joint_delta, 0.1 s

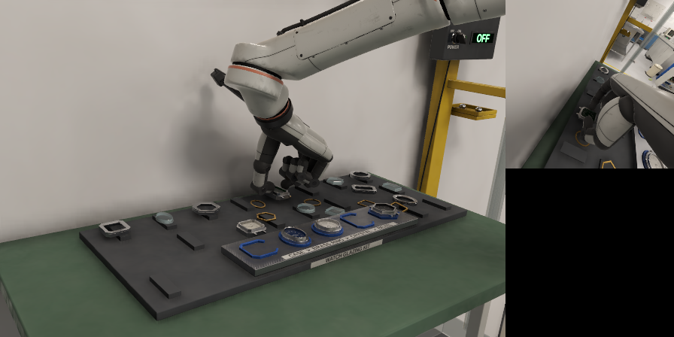R joints -48 57 59 -66 89 109, 658 434 26, 22 9 -97, 37 -93 0, 8, tips 24 45 155, 25 87 157, 9 62 92, -14 58 82, -31 58 74. Torso joints 522. Base. Camera -233 758 370, 91 -28 -30, -28 -96 5

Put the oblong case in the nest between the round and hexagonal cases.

R494443573503488520492t502518492i504483491m500501499r499501499l500500499
